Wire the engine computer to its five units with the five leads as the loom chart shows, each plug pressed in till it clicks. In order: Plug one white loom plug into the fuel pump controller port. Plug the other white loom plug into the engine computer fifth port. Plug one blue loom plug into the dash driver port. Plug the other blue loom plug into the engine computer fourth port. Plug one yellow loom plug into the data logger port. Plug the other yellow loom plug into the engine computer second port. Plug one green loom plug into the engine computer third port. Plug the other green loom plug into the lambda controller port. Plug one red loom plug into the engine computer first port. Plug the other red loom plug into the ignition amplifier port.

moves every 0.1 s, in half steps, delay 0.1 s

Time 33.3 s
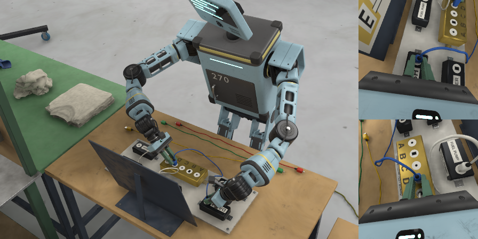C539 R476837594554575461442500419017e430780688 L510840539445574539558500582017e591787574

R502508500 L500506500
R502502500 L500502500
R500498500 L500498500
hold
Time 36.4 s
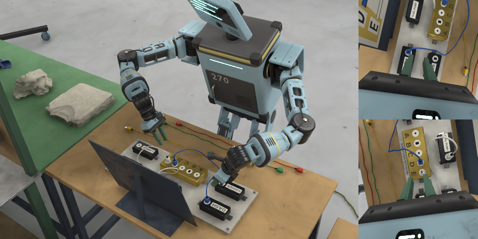C539 R465815607534591474445497416026e425762694 L520816543464589526556499583026e605774569

R454504566518494532503e493464523 L537498557482498468503
R451512570518496532500e492474527 L539510561482498468500
R449514571518496532500e495480525 L538514563482500470500
R449518571520496533500e495484524 L540520563482500468500
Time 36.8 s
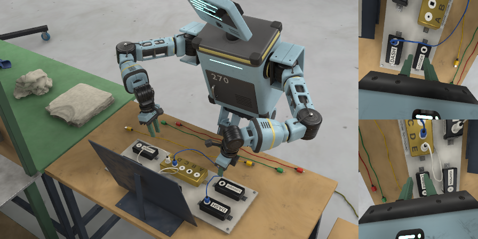C539 R455816621512598487449495414029e423754700 L528816556485598512555498584029e611769568

R449514569518496532500e495484525 L538516563482498468500
R448518573518496532500 L540518563484498468500
R449514571518496532500 L540514563482498468503
R449512571518496532503 L538514563482498468500
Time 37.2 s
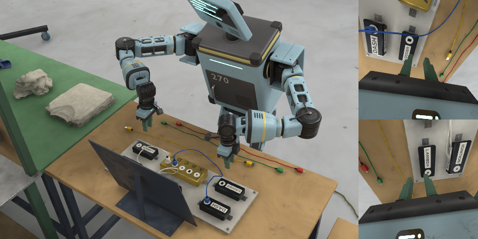C539 R444819637488599501453495412029e422751706 L537820569507600498553497585029e611767568

R449514571518496532500 L538516563482498470500e466476497
R447514571518496532500 L538514563482498470500e458458498
R449514569518496532500 L540514563482498468500e445456501
R450518567518494534500 L539520561482498468500e434462505
